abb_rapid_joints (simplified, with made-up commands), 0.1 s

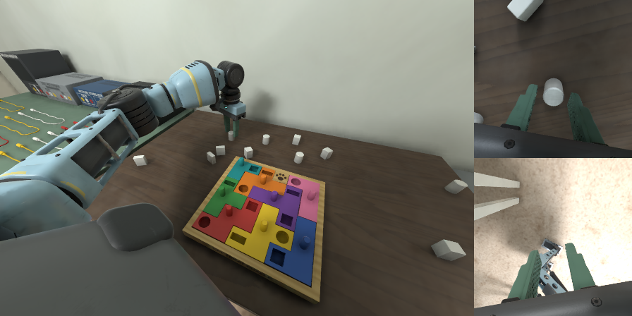R joints 122 135 -61 137 112 -105 -123, 169 -505 110, 1 1 -100, -79 -62 -1, 33. L joints 126 48 -82 64 87 -98 6, 634 430 39, 0 0 -100, 15 99 0, 41. Torso joints 262. Base. Head 40 40. Camera 222 55 372, 58 49 -65, 64 -77 0
T_ROB_R: MoveAbsJ [121.6,135.1,-61.5,136.6,111.8,-104.5,-123.0], v10, fine, tool0;
T_ROB_R: g_MoveTo 32.8;
T_ROB_L: MoveAbsJ [126.5,48.2,-81.5,63.6,86.5,-98.1,6.3], v10, fine, tool0;
T_ROB_L: g_MoveTo 40.8;
Set_torso [262.4];
Set_base [0.0,0.0,0.0];
Set_head [40.1,40.5];

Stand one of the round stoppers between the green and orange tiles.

T_ROB_L: MoveAbsJ [125.5,48.4,-81.5,63.8,86.3,-97.3,6.4], v80, fine, tool0;
T_ROB_L: g_MoveTo 41.3;
